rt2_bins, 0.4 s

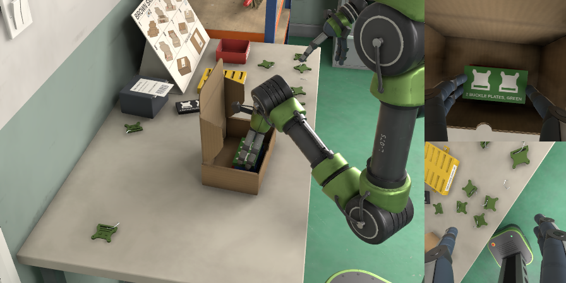R 454 -322 132, 27 14 -95, -44 -86 -25, 126, tips 0 -75 145, 12 74 147, -12 74 147. L 438 99 45, 25 10 -96, 35 -94 -1, 102, tips 0 60 146, 12 -56 146, -12 -62 146. Base. Camera -135 1006 868, 49 -63 -60, -80 -60 -1

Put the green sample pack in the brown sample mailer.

0 128 128 128 128 128 128 0 128 128 128 128 128 128 128 128 128 128 128 128 128 128 128 24 128 140 127 128 121 127 128 113 127 128 128 128
